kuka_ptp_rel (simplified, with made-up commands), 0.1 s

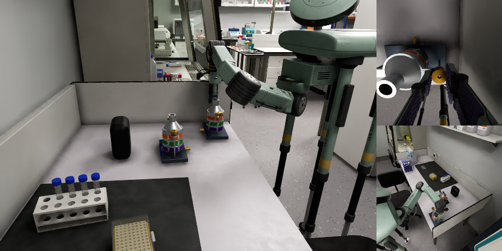R joints -30 106 63 123 61 103 -87, 509 -202 937, 0 0 -100, -22 -98 0, 25. Torso joints 553. Base. Camera 957 965 1312, -25 -89 -38, -97 26 1

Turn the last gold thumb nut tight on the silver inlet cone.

PTP_REL {A1 -0.20, A2 0.38, A3 0.15, A4 -0.07, A5 -0.20, A6 -0.36, A7 12.29}
GRIP(15.4)
